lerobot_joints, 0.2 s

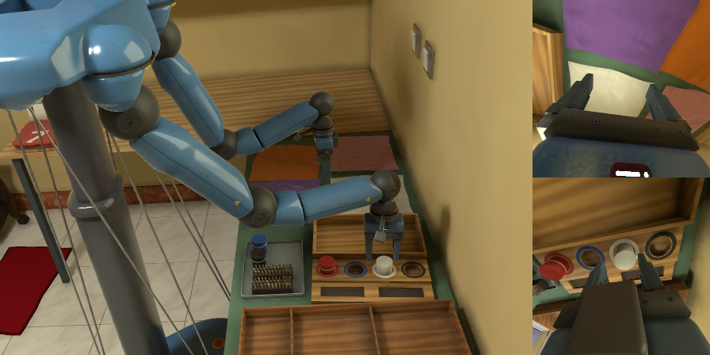R joints -12 32 62 0 -93 -70, 609 -101 856, 0 0 -100, 99 -14 0, 58. L joints 9 14 97 0 -111 -9, 508 287 900, 0 0 -100, 0 100 0, 94. Torso joints 725. Base. Camera 345 -1132 1798, -1 84 -54, 100 -4 -9
{"right_j1.pos": -12.2, "right_j2.pos": 31.5, "right_j3.pos": 61.8, "right_j4.pos": 0.0, "right_j5.pos": -93.1, "right_j6.pos": -69.7, "right_grip.pos": 62, "left_j1.pos": 9.4, "left_j2.pos": 13.9, "left_j3.pos": 96.9, "left_j4.pos": 0.0, "left_j5.pos": -110.8, "left_j6.pos": -9.4, "left_grip.pos": 100, "t1.pos": 724.7, "forward.pos": 0.0, "left.pos": 0.0, "turn_left.pos": 0.0}

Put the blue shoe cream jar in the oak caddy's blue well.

{"right_j1.pos": -14.3, "right_j2.pos": 26.6, "right_j3.pos": 72.7, "right_j4.pos": 0.0, "right_j5.pos": -99.2, "right_j6.pos": -67.7, "right_grip.pos": 62, "left_j1.pos": 9.4, "left_j2.pos": 13.8, "left_j3.pos": 97.0, "left_j4.pos": 0.0, "left_j5.pos": -110.8, "left_j6.pos": -9.4, "left_grip.pos": 100, "t1.pos": 724.6, "forward.pos": 0.0, "left.pos": 0.0, "turn_left.pos": 0.0}
